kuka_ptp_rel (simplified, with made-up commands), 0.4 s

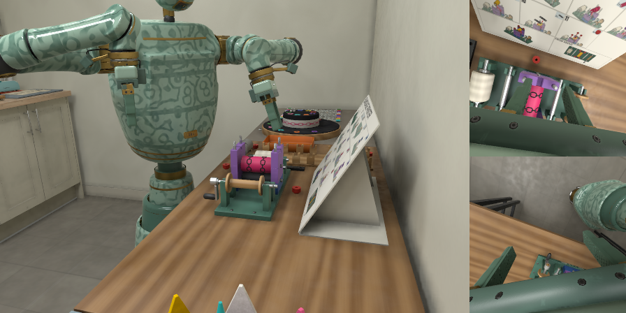R joints 99 76 -76 128 -125 126 -56, 363 -330 260, 0 0 -100, -90 43 0, 110. L joints 96 9 -87 86 106 -113 -33, 544 8 207, 32 8 -94, 54 -83 11, 50. Torso joints 320. Base. Camera 1169 -743 424, -69 65 -30, 69 72 -3

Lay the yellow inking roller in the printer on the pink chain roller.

L: PTP_REL {A1 -0.62, A2 16.82, A3 -1.64, A4 13.27, A5 2.62, A6 3.96, A7 18.50}
